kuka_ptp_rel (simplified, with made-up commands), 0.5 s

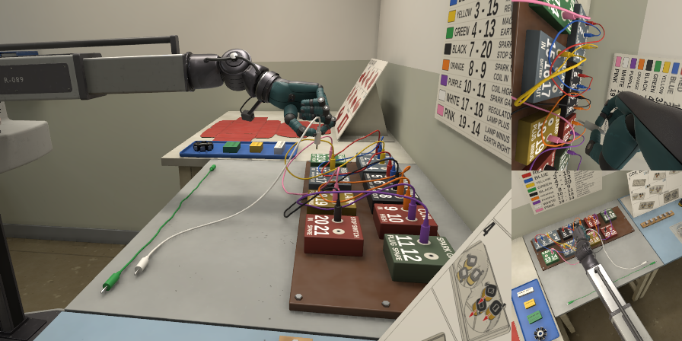R joints -5 91 199 -39 -34 -21, 906 -14 154, 43 -70 -56, 87 49 6, 0, tips 19 37 104, 20 57 103, 7 33 70, -8 29 64, -17 31 57. Torso joints 609. Base. Camera 931 -751 314, -20 93 -30, 98 20 -2

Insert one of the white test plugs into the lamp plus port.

PTP_REL {A1 1.98, A2 -5.47, A3 18.7, A4 -11.40, A5 7.99, A6 4.16}
SET_index({index_x -0.4, index_y 1.4, index_z 1.2})
SET_little({little_x -0.5, little_y 0.5, little_z -1.0})
